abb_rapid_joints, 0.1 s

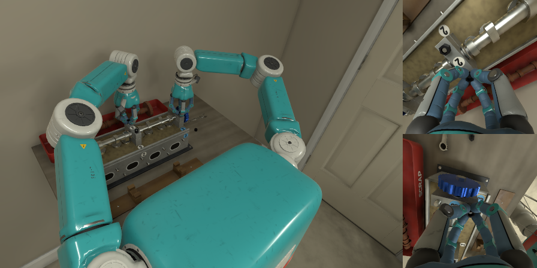R joints 103 64 -77 100 109 -94 -90, 466 -226 168, 0 -1 -100, -85 52 -1, 8, tips 0 -8 122, 10 0 122, 0 13 122, -11 0 122. L joints 118 14 -91 47 -61 90 151, 525 -37 168, 1 0 -100, -11 99 0, 8, tips 0 11 123, 11 0 122, 0 -11 123, -11 0 122. Torso joints 335. Base. Camera -132 300 732, 52 -57 -64, -66 -74 12
T_ROB_R: MoveAbsJ [103.0,63.7,-76.7,100.1,108.7,-93.9,-89.6], vmax, fine, tool0;
T_ROB_R: g_MoveTo 8.1;
T_ROB_R: Set_thumb [0.0,-8.2,122.4];
T_ROB_R: Set_index [10.1,0.0,122.4];
T_ROB_R: Set_middle [0.0,13.3,122.1];
T_ROB_R: Set_ring [-11.5,0.0,122.2];
T_ROB_L: MoveAbsJ [118.5,13.9,-91.0,46.8,-60.6,90.2,151.3], vmax, fine, tool0;
T_ROB_L: g_MoveTo 8.4;
T_ROB_L: Set_thumb [0.0,10.7,122.5];
T_ROB_L: Set_index [11.3,0.0,122.4];
T_ROB_L: Set_middle [0.0,-11.1,122.7];
T_ROB_L: Set_ring [-11.1,0.0,122.4];
Set_torso [335.3];
Set_base [0.0,0.0,0.0];

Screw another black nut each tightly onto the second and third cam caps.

T_ROB_R: MoveAbsJ [104.9,63.8,-79.5,99.9,110.2,-92.2,-61.7], vmax, fine, tool0;
T_ROB_R: g_MoveTo 0.0;
T_ROB_R: Set_thumb [0.0,-0.5,118.1];
T_ROB_R: Set_index [-2.9,3.0,115.4];
T_ROB_R: Set_middle [0.0,-1.4,114.3];
T_ROB_R: Set_ring [1.5,3.0,115.2];
T_ROB_L: MoveAbsJ [118.4,13.9,-91.0,46.8,-60.6,90.2,151.3], vmax, fine, tool0;
T_ROB_L: g_MoveTo 0.0;
T_ROB_L: Set_thumb [0.0,1.1,117.1];
T_ROB_L: Set_index [-2.2,0.0,114.9];
T_ROB_L: Set_middle [0.0,3.3,114.1];
T_ROB_L: Set_ring [2.2,0.0,114.9];
